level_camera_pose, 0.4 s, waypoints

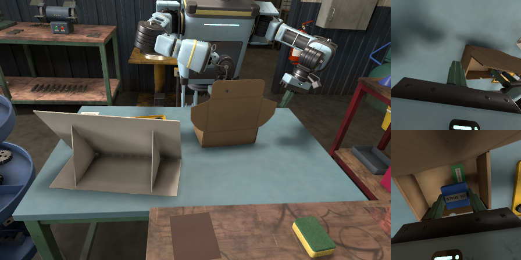R 136 507 944, 2 99 -10, -97 -1 -22, 54. L 397 451 947, -30 95 -7, -92 -31 -23, 0. Base. Camera 627, 3 53 84, 100 -6 0
R534627486502599490403499478054 L599613487470595493408469477000 B500500500

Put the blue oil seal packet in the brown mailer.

R553636483502599490403500477049
